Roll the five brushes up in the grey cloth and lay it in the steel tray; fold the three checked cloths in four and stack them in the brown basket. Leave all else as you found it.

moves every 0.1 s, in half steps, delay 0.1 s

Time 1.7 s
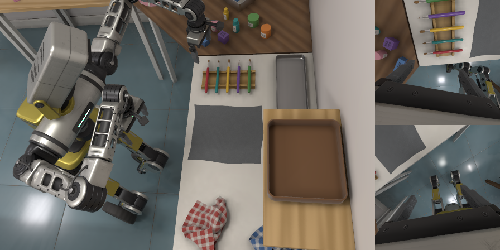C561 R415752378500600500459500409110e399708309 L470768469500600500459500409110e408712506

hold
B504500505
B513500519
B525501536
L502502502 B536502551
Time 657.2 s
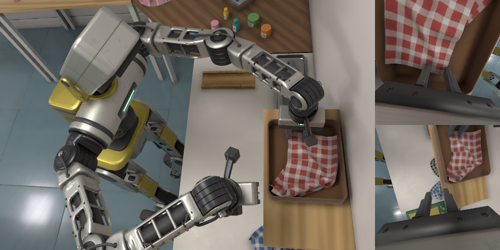C561 R504709306530591528596472491030e425685267 L542732352500600497401500515032e494691406

hold
hold
L500508500498500501496
hold
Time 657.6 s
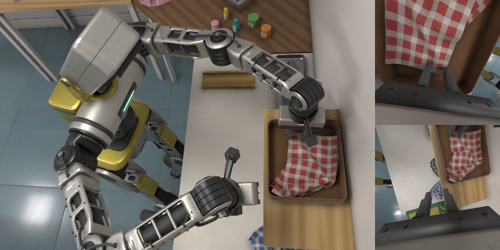C561 R504709306530591528596472491030e425685267 L542732352500600497401501515026e494691406

L497508499
hold
L498510501501500502496
L498508501
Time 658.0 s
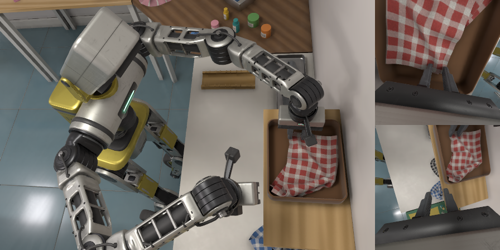C561 R504709306530591528596472491030e425685267 L542732352500600496401501515022e495691407

hold
hold
L497508499501500502496
hold
hold
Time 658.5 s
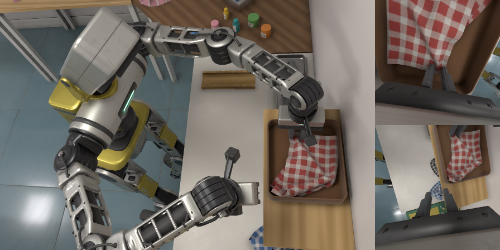C561 R504709306530591528596472491030e425685267 L542732352501600497401501515019e495691407

hold
L497510499499500503496
hold
L498508501
hold
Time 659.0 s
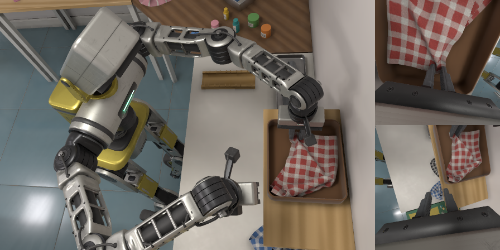C561 R504709306530591528596472491030e425685267 L541732352500600496401501515015e495691407

L497508499501500502496
hold
hold
hold
L500508500501500502497
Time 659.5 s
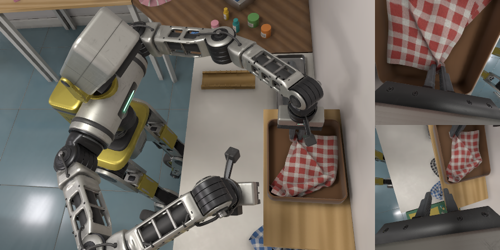C561 R504709306530591528596472491030e425685267 L541732352500600497401501515012e495691407

L498508501
hold
hold
L500508500501500502495
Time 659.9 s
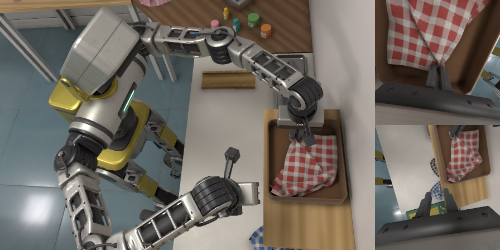C561 R504709306530591528596472491030e425685267 L541732352500600497401500515007e495691407

hold
L499508498
hold
hold
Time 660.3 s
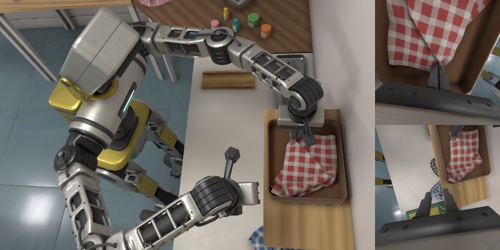C561 R504709306530591528596472491030e425685267 L541732352500600497401500514002e495691407

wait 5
R500502500501500502500 L497500499499502498500
R499504498 L496492500498502496500
R495504498503500501500 L496480500498500492500
R491506496503500501500 L496464500498500488500
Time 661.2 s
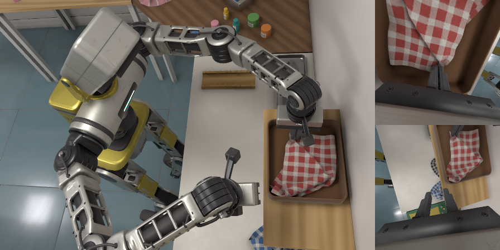C561 R504709306529592528596473491030e425686267 L540731352502600497401502515002e496690410

R486508496504498503500 L490450498496500484500
R484512495504498503500 L488440499497500481500
R481516494505500504500 L488432502498500479500
R479518495505500504500 L483426502497500477500
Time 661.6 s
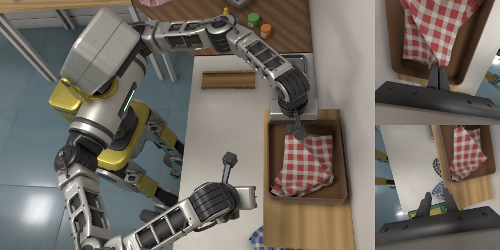C561 R501711305527591531596474491030e423687266 L539721352513599495402513515002e496685415

R477520499507498505500 L481424503497498477500e490454528
R475520500507498505500 L478424505498498479500
R474522498507500505500 L476424506498498479500
R474526502507498505500 L476426506499496480500
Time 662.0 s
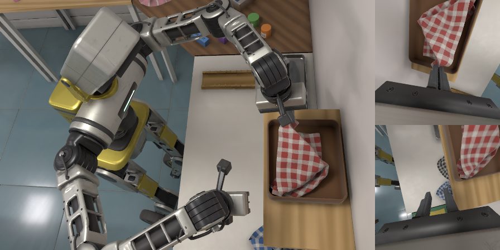C561 R496715304524591535597478491030e419690263 L535705353530595493406531513002e494676421

R472526503507498505500 L477426508499496480500
R471526502509498504500 L477426508500496479500
R471528504509498504500 L473426510499496480500
R472528506509498504500 L469432510500498482500e476458510
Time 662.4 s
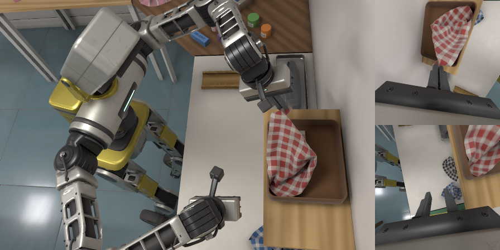C561 R490721305520589541598482490030e414694260 L529688354544589493411545511002e491668423

R472530506510500506500 L463440515501498488500e473458514
R472534508510500506503 L457448521e469454519
R473538510510498506500 L450458524501498502500e464452526
R473542512512498505500 L445466529501498506500e463454529
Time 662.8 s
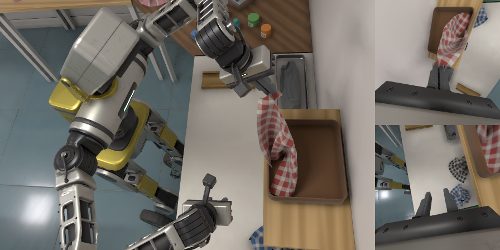C561 R484728306517587547599487490033e409698258 L521675357552585494416553509002e485658426

R474544516514498506500 L438476533502500512500e463458533
R474546516514498506500 L433488535502500517500e467466536
R477544517514498504500 L435500535503500519500e475476534
R480544517514500504500 L438510533501500520500e479482534
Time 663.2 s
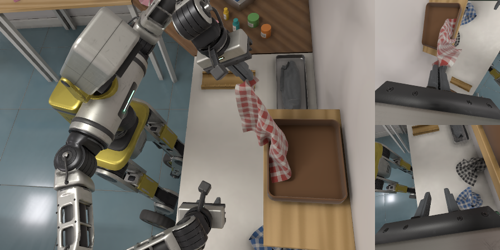C561 R478737309512582556599492490033e404703257 L508670364546589495412546509002e477649433

R482542521514500504500 L444524527501500520500e488492533
R483540523514500504500 L450538524503500519500
R487538523514500504500 L455550522503500519500
R489538522513498502503 L457560518501500520500
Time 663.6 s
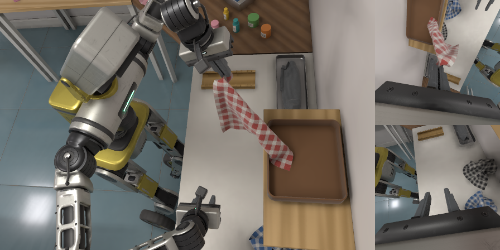C561 R474747314509576565599496490033e400708256 L494676371532595497406532510002e475648442

R490536523513498502500 L461568516500500518500
R491534525513500502500 L463570515502500517500e516518521
R491534525512500501500 L465572511504500516500e514516518
R492532523510500502500 L466572509503500514500
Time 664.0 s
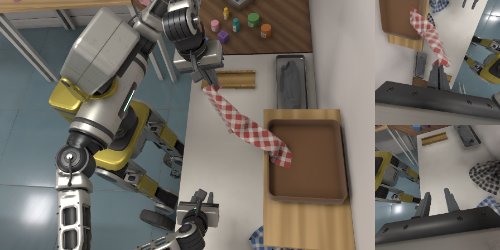C561 R472754319508570571600499490033e399711256 L487689374521598497403521510002e478652446

R493530522510500502500 L468574508502500512500
R495528521509500500500 L472574506502500512500
R495528521509500500500e503508501 L472574503503500510500
R495526521509500500500 L473574501502500508500e514516493
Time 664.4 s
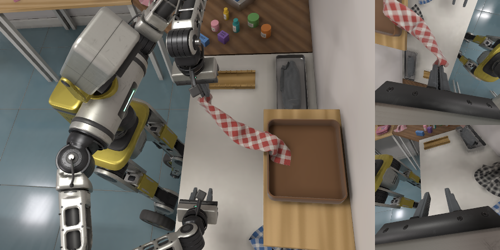C561 R470761324507564576600500490036e399715257 L480705376511599499401511510002e483657448

R496522518508500498500 L477568499504500507500e512512489
R497520515508500498500 L479560500504500507500
R497518511506500499500 L481550499503500505500
R498514510504500500500 L487540500500500504500
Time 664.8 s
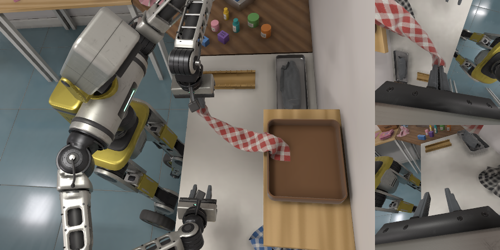C561 R469766328508559580600500491036e400717257 L474720376506600502401506510002e486660445

R497508508 L491528500
R498506505503500501500 L494518501501500502500
L496508500
L499502498
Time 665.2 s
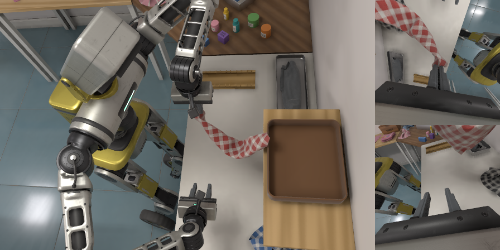C561 R469768330507557582600500491036e401718258 L472727376504600503401504510002e488662444

hold
L500500500
hold
hold
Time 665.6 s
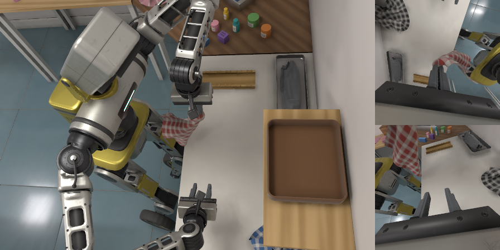C561 R469769330507557582600501491036e401718258 L472727376504600503401504510002e488662444

hold
hold
hold
hold
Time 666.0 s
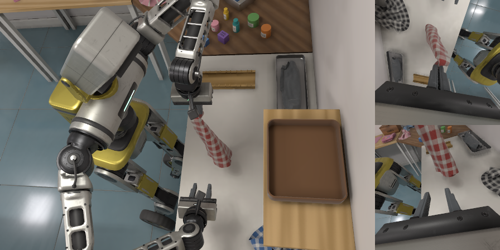C561 R469769330507557582600501491036e401718258 L472727376504600503401504510002e488662444

hold
hold
hold
hold
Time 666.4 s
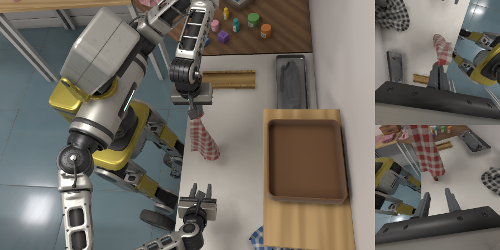C561 R469769330507557582600501491036e401718258 L472727376504600503401504510002e488662444

hold
hold
hold
hold
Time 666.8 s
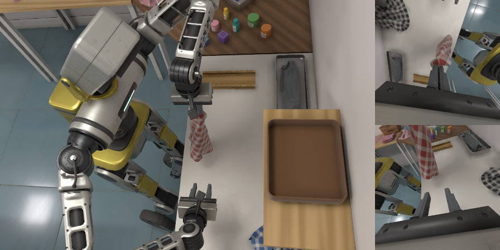C561 R469769330507557582600501491036e401718258 L472727376504600503401504510002e488662444

hold
hold
hold
hold
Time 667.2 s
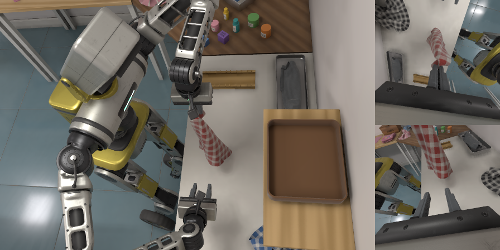C561 R469769330507557582600501491036e401718258 L472727376504600503401504510002e488662444

hold
hold
hold
hold
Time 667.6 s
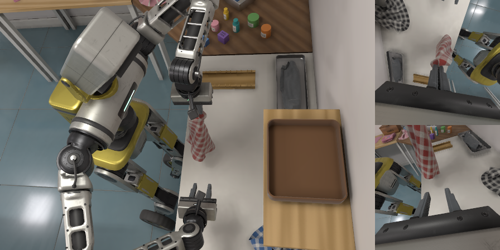C561 R469769330507557582600501491036e401718258 L472727376504600503401504510002e488662444

hold
hold
hold
hold
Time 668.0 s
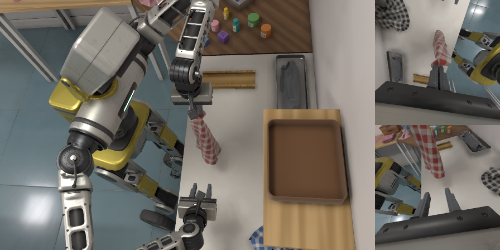C561 R469769330507557582600501491036e401718258 L472727376504600503401504510002e488662444

hold
hold
hold
hold
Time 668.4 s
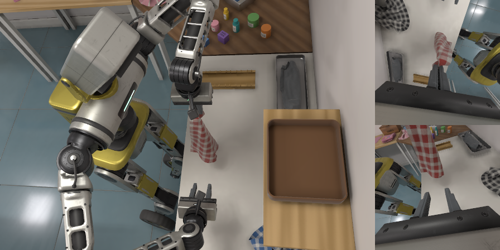C561 R469769330507557582600501491036e401718258 L472727376504600503401504510002e488662444

hold
hold
hold
hold
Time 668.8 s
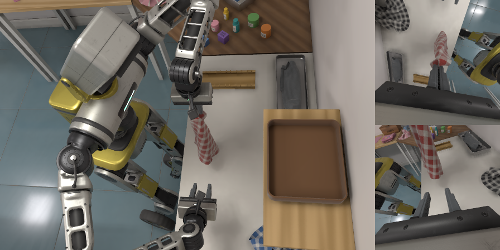C561 R469769330507557582600501491036e401718258 L472727376504600503401504510002e488662444

hold
hold
hold
hold
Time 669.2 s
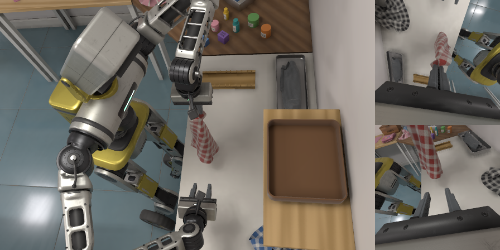C561 R469769330507557582600501491036e401718258 L472727376504600503401504510002e488662444

hold
hold
hold
hold
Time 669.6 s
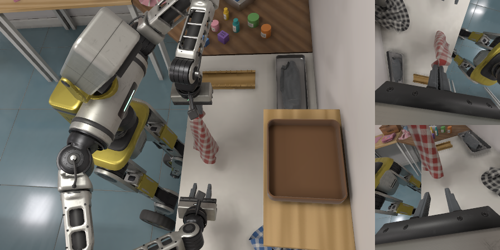C561 R469769330507557582600501491036e401718258 L472727376504600503401504510002e488662444

hold
hold
hold
hold
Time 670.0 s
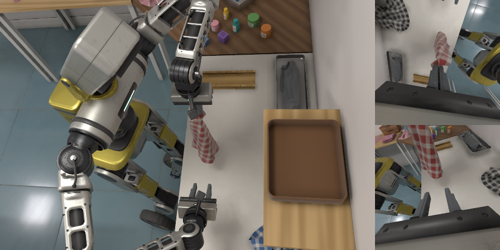C561 R469769330507557582600501491036e401718258 L472727376504600503401504510002e488662444

hold
hold
hold
hold
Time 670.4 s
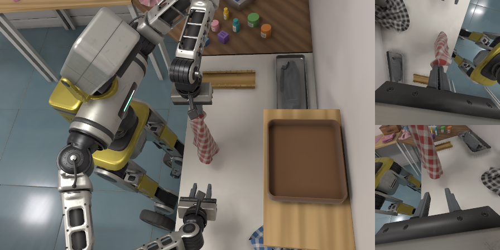C561 R469769330507557582600501491036e401718258 L472727376504600503401504510002e488662444

hold
hold
hold
hold
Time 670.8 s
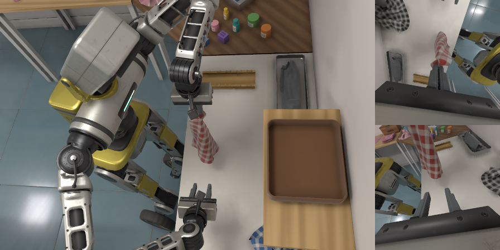C561 R469769330507557582600501491036e401718258 L472727376504600503401504510002e488662444

hold
hold
hold
hold
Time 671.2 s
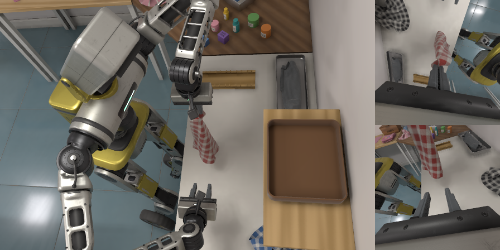C561 R469769330507557582600501491036e401718258 L472727376504600503401504510002e488662444

hold
L500500500500498500500
L500500500500496500500
R501500502500502500500 L503500501498494501500
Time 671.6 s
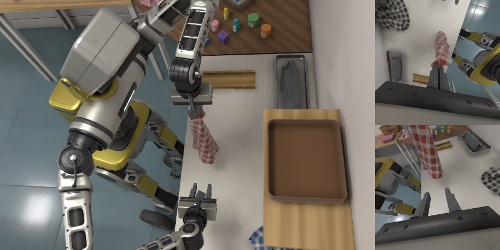C561 R469769330507557582600501491036e401718258 L472727376504600503401504509002e488662444

R504500503 L503498501498490501500
R504500503502502499500 L503498501500488500500
R505500504 L503498501500486500500
R505500504502502499500 L503498501498482501500
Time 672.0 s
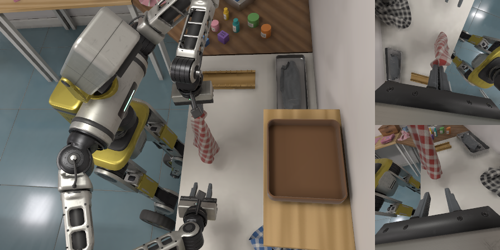C561 R469769330509556582599500489036e401719258 L472727376504600503400504502002e487662444

R506500506502502499500 L503498501498480501500e493490504
R506500506502504499500 L503498501498476501500
R506500508502504499500 L504498500498474501500
R506500508504502500500 L505498502498472501500
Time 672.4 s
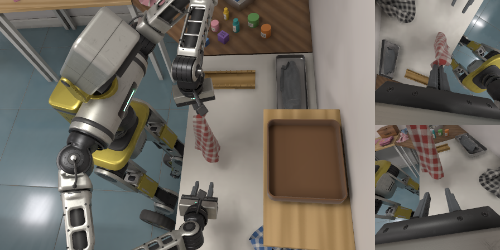C561 R471769332511555583599500487036e401719258 L473726376503600502401503485002e486661445

R507500510504502500500 L506496503498470501500
R506500508504504498500 L505496502498470501500
R506500508502504499500 L505498502498470501500
R508500507502504499500 L505498502499470498500
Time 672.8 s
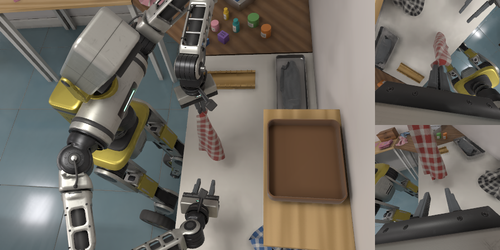C561 R472769334513553584599500485036e402720258 L474726377502600501407502464002e485660446

R509500509504504498500 L505496502497468499500e487486505
R506500508504504500500 L504496500498470501500
R506500508504504500500 L505496502498470501500
R509500509504504498500 L505498502498470501500
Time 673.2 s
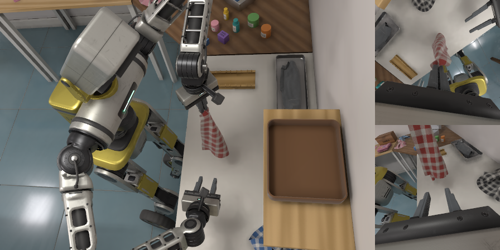C561 R474769335516551585598500482036e402721259 L475725377502600500418501443002e484658447

R509500509502504499500 L505498502498470501500
R508500507502504499500 L505498502497470499500
R506500508504504498500 L505496502497468499500
R506500508504504500500 L505496502498468501500
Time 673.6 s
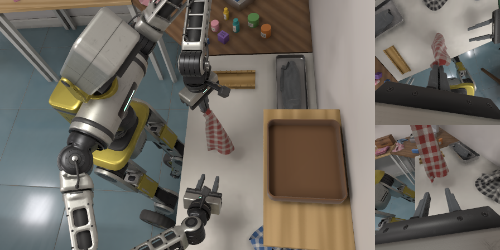C561 R476769337519549585598499479036e403722259 L477725377502600499433500426002e482657449

R506500508503504501500 L505498502500470500500e489488501
R508500507502504499500 L505498502500470500500
R507500510504504498500 L505496502498470501500
R507500510504504500500 L505496502497470499500
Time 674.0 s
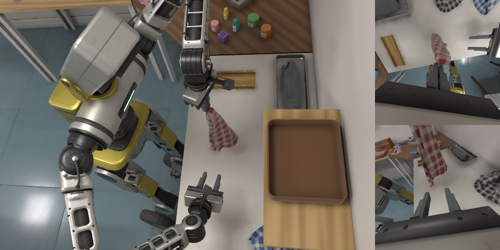C561 R477769339522546586597499476036e404724259 L478724378501600498455499411002e480655450

R509500509504504500500 L505498502497470499500
R508500507 L505498502498470501500
R508500507502504499500 L505496502498470501500
R508500507504504498500 L505496502498470501500e488488502
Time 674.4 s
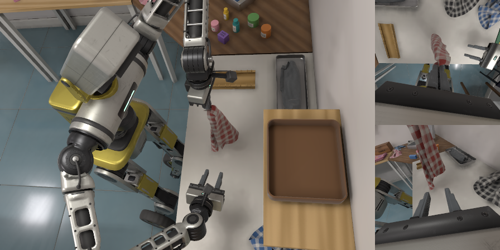C561 R479769341524544586596500474036e405725260 L479723378502600497474498404002e479654450

R506500506 L505498502498472501500
R506500506502502499500 L504498500497476499500
R506500506502504499500 L504498500499480498500
R504500507 L504498503500482500500
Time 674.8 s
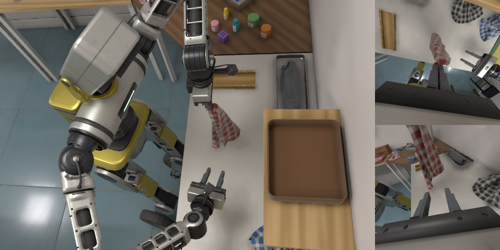C561 R480769342526542587596500471036e405726260 L480723378502600496493496400002e477652451

R505500504502502499500 L503498501498484501500
R504500503 L503498501498486501500
R503500501 L503500501500490500500
R501500502 L502500499500492500500
